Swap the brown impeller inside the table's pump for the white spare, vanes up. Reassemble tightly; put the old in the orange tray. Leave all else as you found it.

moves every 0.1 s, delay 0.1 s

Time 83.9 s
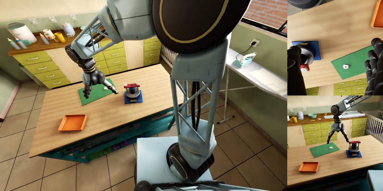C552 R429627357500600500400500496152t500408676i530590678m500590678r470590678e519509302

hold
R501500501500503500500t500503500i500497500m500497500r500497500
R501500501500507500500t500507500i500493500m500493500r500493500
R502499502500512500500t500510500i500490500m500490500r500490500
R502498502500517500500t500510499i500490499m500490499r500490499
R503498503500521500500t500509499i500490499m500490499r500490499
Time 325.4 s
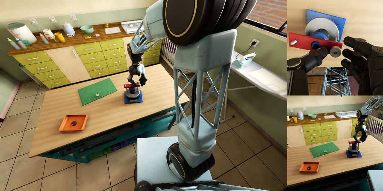C552 R485647398500600500593500537033t500471676i530527678m500527678r470527678e525511312

R500499500500454500500
R500500500500454500500
R500500500500453500500e513501506
R501500500500453500500
R501500500500454500500
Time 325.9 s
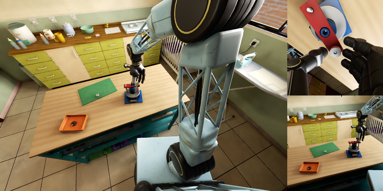C552 R485647398500600500534500594033t500471676i530527678m500527678r470527678e530511315

R500500500500454500500
R500500500500453500500
R501500500500453500500
R501500500500453500500
R500500500499454500500
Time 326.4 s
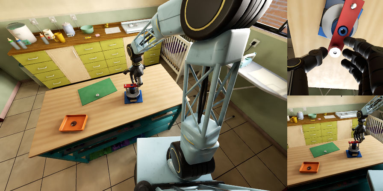C552 R485647398500600500452500588033t500471676i530527678m500527678r470527678e536512317

R500500501499454499500
R501500500500453500500
R501500500500453500500
R501500500500454500500
R500500501500454500500
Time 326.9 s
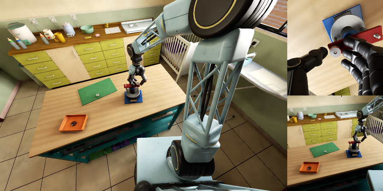C552 R486647398500600500402500522033t500471676i530527678m500527678r470527678e541513320

R499500500500453500500
R500500500500453500500
R500500500500453500500e517505510
R500500500500453500500
R501500500500452500500
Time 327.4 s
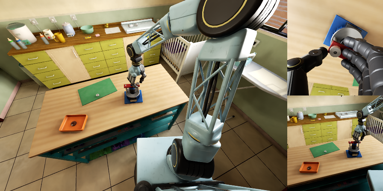C552 R486647399500600500419500441033t500471676i530527678m500527678r470527678e548514324

R500500500500451500500
R500500500500451500500
R500500500500451500500
R500500500500451500500
R499500500500451500500
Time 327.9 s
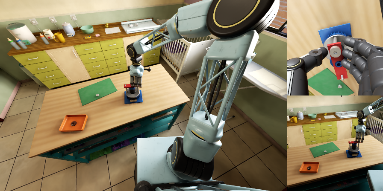C552 R486647398500600500494500400033t500471676i530527678m500527678r470527678e557518330

R500500500500450500500r500501500
R500501500500457500500t500503500i500496500m500496500r500497500e521514516
R500501500500469500500t500504500i500495500m500495500r500496500e524517518
R500500500500482500500t500504500m500495500e520515515
Rt500504500i500496500m500496500r500496500
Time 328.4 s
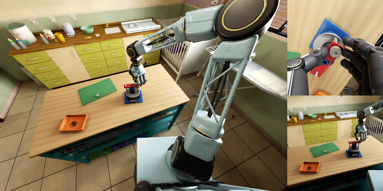C552 R485647399500600500566500425029t500473676i530524678m500524678r470525678e569525338

Rt500499500i500501500m500499500r500501500
Rt500502499i500499500m500498499r500499500
Rt500507498i500497499m500496498r500498499
R500500500500506500500t500511496i500494498m500493498r500495499
R499500500500515500500t500508497i500496498m500495498r500497499
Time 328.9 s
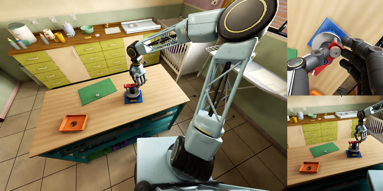C552 R485647399500600500571500429024t500476675i530521678m500523678r470523677e571527340

R500500499500528500500t500508497i500497499m500493498r500497499
R500499499500541500500t500508498i500498500m500492498r500497500
R500499499500549500500t500509498i500498500m500491498r500497500
R500500499500551500500
R500500499500551500500i500498500m500490498
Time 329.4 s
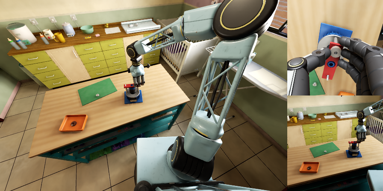C552 R485647399500600500523500403021t500478675i530516676m500523678r470518677e564522334

R500500499500550500500t500509497r500499500
R500500499500550500500t500508497
R500500499500549500500t500507498m500492498
R500500499500549500500t500506499i500501501r500501501
R499500499500549500500t500505499i500502501m500493498
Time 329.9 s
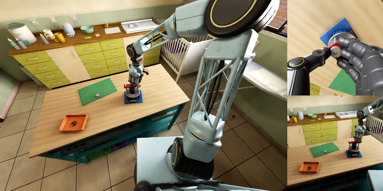C552 R486647399500600500438500422021t500478675i530514676m500523679r470516677e553516327

R499500499500549500500t500503499i500502501m500494498r500502500
R500500499500548500500t500502499i500502500r500502500
R500500500500547500500i500502500m500496498r500503500
R500500500500547500500m500496499
R500500500500547500500t500504499m500495499r500501500
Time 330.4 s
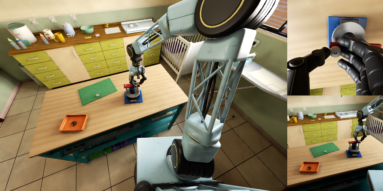C552 R486647398500600500400500498022t500477676i530517677m500522678r470519677e545513322

R500500499501547500500t500507498i500499500m500493498r500498500
R500500500501547500500t500509497i500498499m500492497r500497499
R500500500500546500500t500508498m500492498e492499495
R500500500500546501500t500506498i500499500r500499500
R500500500500547500500
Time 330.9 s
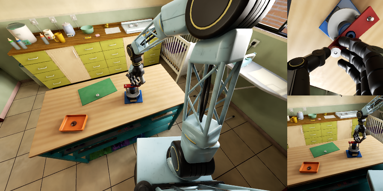C552 R486647398500600500432500573021t500478675i530516676m500523679r470518677e539512319

R499500500500547500500t500505498m500493498
R499500500500547500500t500504499i500501500m500493498r500501500
R500500500500547500500t500502499m500494498
R500500500500547500500i500502501r500502501
R500500500500546500500
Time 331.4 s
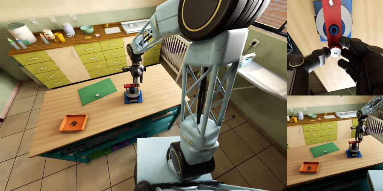C552 R485647398500600500510500599022t500478676i530516677m500523679r470518677e533511316

R500500500501546500500t500504499i500500501m500493498r500501500
R500500500500547500500t500505499i500499500r500499500
R500500499500547500500
R500500500500547500500t500504499m500494499
R500500500500547500500t500503499r500501500
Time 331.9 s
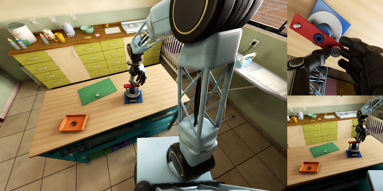C552 R485647398500600500581500558022t500478676i530517678m500523679r470519678e528511314

R500500500500547500500t500502500i500501500m500495499
R500500500500546500500t500501500
R500500499500546500500r500501500
R500501500500547500500t500501499i500501500m500496498
R500500500500547500500r500501500
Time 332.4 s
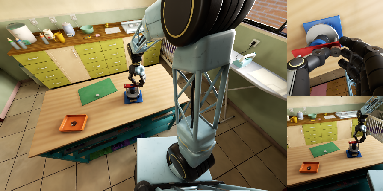C552 R485647398500600500598500478023t500477676i530518678m500523679r470520678e523511311

R500500500500547500500t500501500i500501500m500496499
R500500500500541500500m500498500
R500500500500531500500t500501500i500499500m500500501
R500500500500519500500t500499500i500500499m500501500
Ri500501500r500501500e501499501
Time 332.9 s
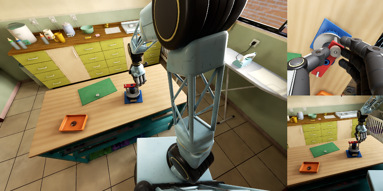C552 R485647398499600500556500417024t500477676i530519678m500523679r470521678e519511309

Rt500498500i500502500m500501499
Rm500501500r500502500
R500500500500500500500t500495500i500506500m500505500r500505500
Ri500507500m500504499r500505500
Rm500502499
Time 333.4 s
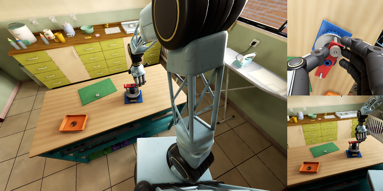C552 R485647398500600500550500414029t500474676i530521677m500526679r470523678e519511310

R500500500500498500500r500502500
R500500500500490500500
R500500500500479500500
R500499500500467500500
R501499500500459500500
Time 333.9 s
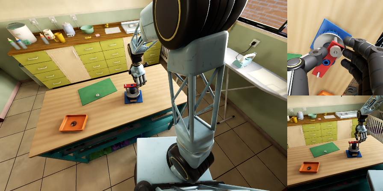C552 R485647398500600500562500422034t500471676i530526678m500528678r470527678e520511310

R501499500500456500500
R500500500500455500500
R500500500500455500500
R500500499500455500500
R500500499500455500500
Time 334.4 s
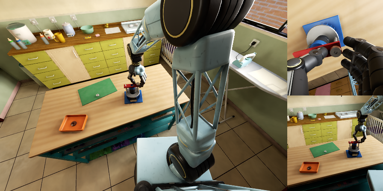C552 R485647399500600500599500488034t500470676i530526678m500528678r470527678e524511312

R500500499500455500500
R500500500500455500500
R501500500500455500500
R501499500500455500500
R501499500500455500500
